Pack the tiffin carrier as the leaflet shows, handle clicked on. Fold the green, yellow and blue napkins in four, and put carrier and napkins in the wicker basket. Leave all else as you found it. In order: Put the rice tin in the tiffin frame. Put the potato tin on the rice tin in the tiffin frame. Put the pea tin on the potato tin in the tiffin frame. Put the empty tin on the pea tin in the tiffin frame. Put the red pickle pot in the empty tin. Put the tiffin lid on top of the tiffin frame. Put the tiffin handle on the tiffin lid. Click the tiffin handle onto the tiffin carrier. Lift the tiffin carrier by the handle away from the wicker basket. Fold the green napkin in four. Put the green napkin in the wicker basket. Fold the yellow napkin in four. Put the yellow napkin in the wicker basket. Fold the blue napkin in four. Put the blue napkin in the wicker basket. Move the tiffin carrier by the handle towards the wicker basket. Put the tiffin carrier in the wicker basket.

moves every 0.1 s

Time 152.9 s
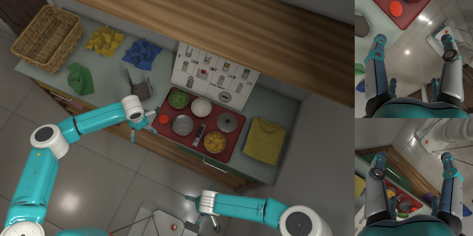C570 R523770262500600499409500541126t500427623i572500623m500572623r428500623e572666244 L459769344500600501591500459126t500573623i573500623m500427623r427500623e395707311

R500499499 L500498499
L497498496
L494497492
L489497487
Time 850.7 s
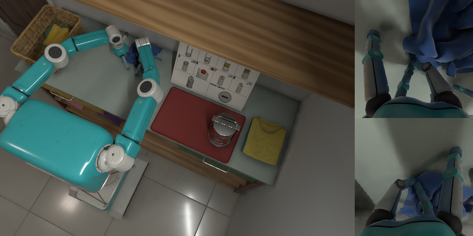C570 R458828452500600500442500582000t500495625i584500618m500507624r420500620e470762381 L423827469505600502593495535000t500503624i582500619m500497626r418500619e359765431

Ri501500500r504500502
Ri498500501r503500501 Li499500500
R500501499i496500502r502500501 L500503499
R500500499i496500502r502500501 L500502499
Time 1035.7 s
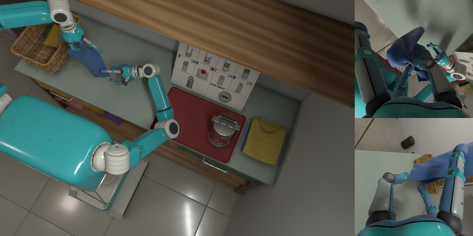C570 R418790419405531508498470595027t500479623i590500614m500520623r410500614e486801350 L398736423500600500533500594000t500506622i596500608m500493622r404500609e328682403

R491500500
R492500500
R492500500
R493500499
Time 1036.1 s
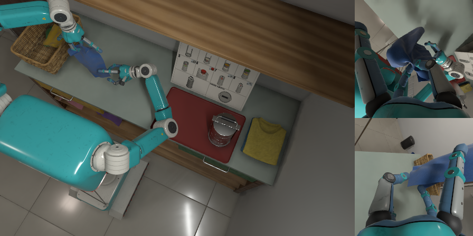C570 R415790419405531508498470596027t500479623i590500614m500520623r410500614e484801351 L398736423500600500533500594000t500506622i596500608m500493622r404500609e328682403

R494500499
R496500500
R497499500
hold
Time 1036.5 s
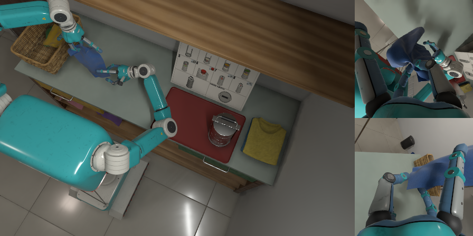C570 R413791419405531508498470596027t500479623i590500614m500520623r410500614e483802351 L398736423500600500533500594000t500506622i596500608m500493622r404500609e328682403

hold
hold
Rt500505500i506500494m500495500r494500494
R499499499
Rt500505500m500495500
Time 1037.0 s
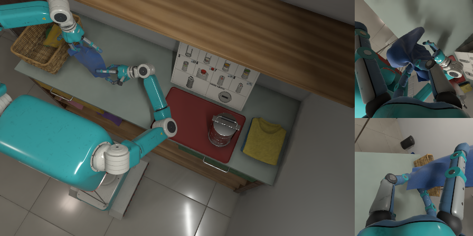C570 R413791419405531508498470595020t500484623i592500613m500517623r409500613e483802351 L398736423500600500533500594000t500506622i596500608m500493622r404500609e328682403

Rt500505500m500494500
Rt500505500m500494500
Rt500505500m500494500
Rt500505500m500494500
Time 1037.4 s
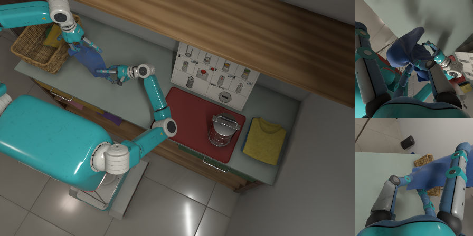C570 R413791419405531508498470596008t500489623i592500612m500511624r408500612e483802351 L398736423500600500533500594000t500506622i596500608m500493622r404500609e328682403

Rt500505500m500494500
Rt500505500m500494500
Rt500505500m500494499
Rt500504498m500493497
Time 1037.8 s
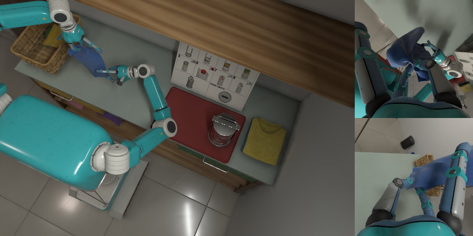C570 R413791419405531508498470596000t500493624i592500612m500507625r408500612e483802351 L398736423500600500533500594000t500506622i596500608m500493622r404500609e328682403

Rt500514491i502500498m500478486r498500498
Rt500524482i499500500m500466471r501500500
Rt500528478i497500502m500462464r503500502
Ri496500503r504500503
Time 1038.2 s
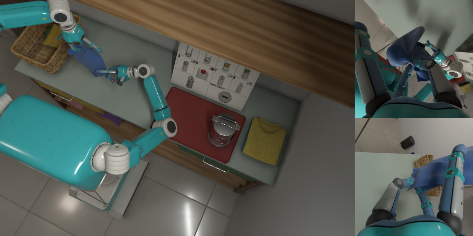C570 R413790419405531508499470595000t500494623i588500616m500505624r412500616e483802351 L398736423500600500533500594000t500506622i596500608m500492622r404500609e328682403

Ri497500502r503500502
hold
hold
Ri501500499m500465466r499500499
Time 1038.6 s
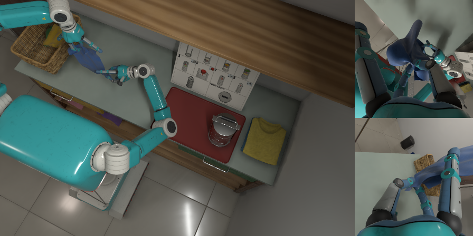C570 R413791419405531508498470595000t500495623i583500619m500504623r417500619e483802351 L398736423500600500533500594000t500506622i596500608m500492622r404500609e328682403

hold
hold
hold
hold
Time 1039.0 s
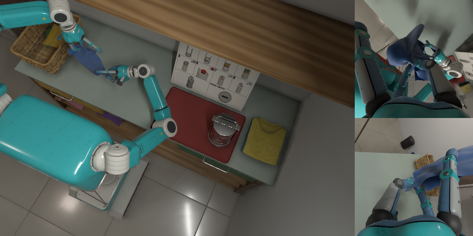C570 R413791419405531508498470595000t500495623i581500620m500504623r419500620e483802351 L398736423500600500533500594000t500506622i596500608m500492622r404500609e328682403

hold
hold
hold
hold
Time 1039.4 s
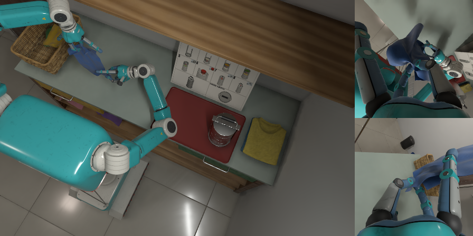C570 R413791419405531508498470595000t500495623i581500620m500504623r419500620e483802351 L398736423500600500533500594000t500506622i596500608m500492622r404500609e328682403

hold
hold
hold
hold
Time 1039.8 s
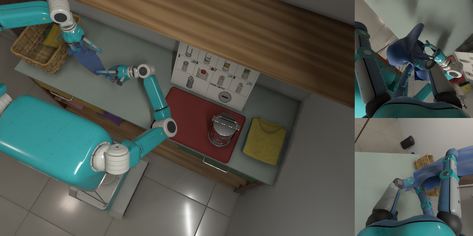C570 R413791419405531508498470595000t500495623i581500620m500504623r419500620e483802351 L398736423500600500533500594000t500506622i596500608m500492622r404500609e328682403

hold
hold
hold
R501497498499500499500
R502496497498501498500 L500499499
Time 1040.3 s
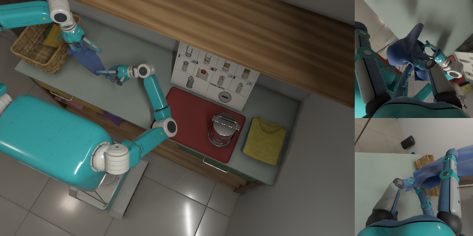C570 R413790419405532508498471596000t500495623i581500620m500504623r419500620e484801351 L398736423500600500533500594000t500506622i596500608m500492622r404500609e328682403

R503494495497503497500 L500500499
R505493494497504496500 L499501499
R506492493496504495500 L499502499
R506491493495504495500 L499502500
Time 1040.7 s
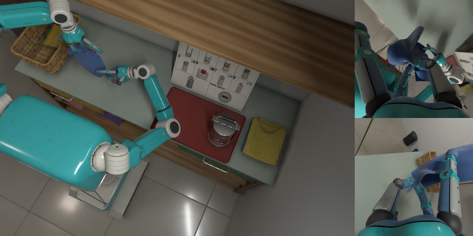C570 R415788417408538511502477597000t500495623i581500620m500504623r419500620e487799350 L398737423500600500533500594000t500506622i596500608m500492622r404500609e328683403

R506491493495505495500 L499502500
R506491492495505495500 L499501499
R506491492495505495500 L499501499
R506491493495505494500 L500502500
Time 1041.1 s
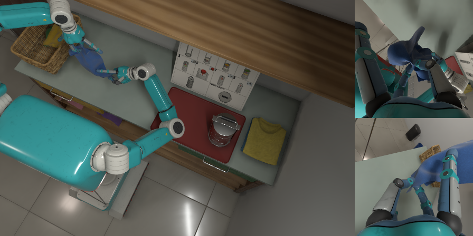C570 R418785414413546515508484598000t500495623i581500620m500503623r419500620e492795349 L397738423500600500533500594000t500506622i596500608m500492622r404500609e328683404

R506491493495504494500 L500502500
R506491493495504495500 L499502499
R506491492496505495500 L499501499
R506491492495505495500 L499501500
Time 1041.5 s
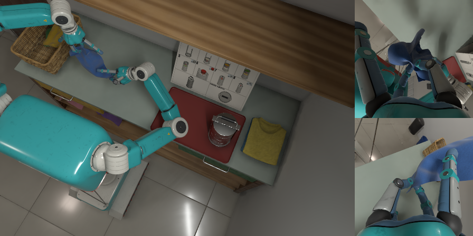C570 R421782411418554517514490599000t500495623i581500620m500503623r419500620e496789348 L397739423500600500533500594000t500506622i596500608m500492622r404500609e328683404

R506490493495505495500 L500502500
R506490493495505495500 L500502500
R506491493495504494500 L499502499
R506491492495504494500 L499502499
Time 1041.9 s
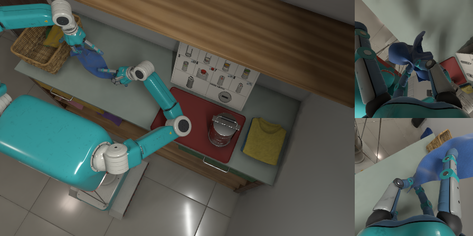C570 R424778408424562518520497598000t500495623i581500620m500503623r419500620e499783348 L397741424500600500533500594000t500506622i596500608m500492622r404500609e328683404

R505490492496504494500 L499502500500500499500
R505489493496504494500 L499502500
R505489494496504494500 L499502500
R504488493497504493500 L499503500
